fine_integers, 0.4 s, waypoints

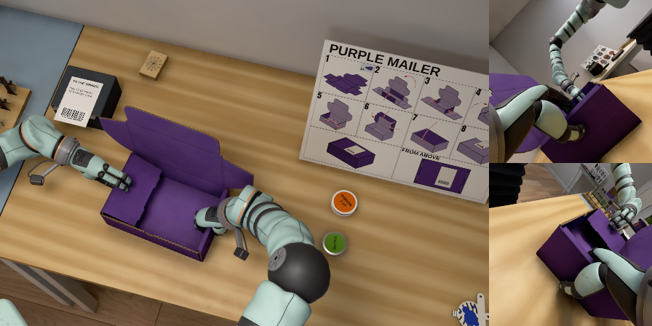R 497 -95 13, 0 -8 -100, -1 100 -8, 6, tips 14 30 104, 17 48 102, 4 50 103. L 511 120 71, -4 -63 -77, 5 77 -63, 31, tips 13 -18 104, 17 -61 105, 4 -63 104. Base. Camera 132 -304 1346, 37 14 -92, 32 -95 -1
49694,-9459,1271,-216,31377,-1268,586,1358,3036,10377,1722,4793,10239,379,4971,10272,51080,12003,7121,-959,-29395,10496,3125,1272,-1821,10350,1742,-6119,10458,372,-6293,10439,0,0,0

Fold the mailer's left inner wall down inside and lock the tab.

49698,-9685,333,-244,31375,-1343,243,1357,3575,10161,1721,4854,10386,365,5195,10417,51176,11737,6012,-954,-29858,9154,3723,1268,-1314,10467,1743,-6356,10548,371,-6360,10529,2,-2,-2
